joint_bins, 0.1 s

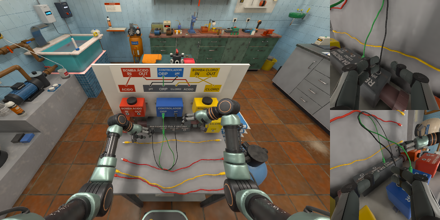R joints 20 5 105 46 -105 -60, 533 -119 238, 20 62 -76, 11 76 64, 25, tips 0 -21 146, 12 21 147, -12 21 146. L joints 18 1 84 32 -92 -78, 550 121 91, 15 -52 -84, -10 84 -54, 25, tips 0 21 146, 12 -21 147, -12 -21 147. Torso joints 859. Base. Head 0 46. Camera 136 0 762, 70 0 -72, 0 -100 0

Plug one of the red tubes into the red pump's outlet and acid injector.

113 128 145 115 130 136 51 128 128 128 128 128 128 128 128 128 115 127 144 119 130 137 50 128 128 128 128 128 128 128 128 128 128 128 128 128 128 128
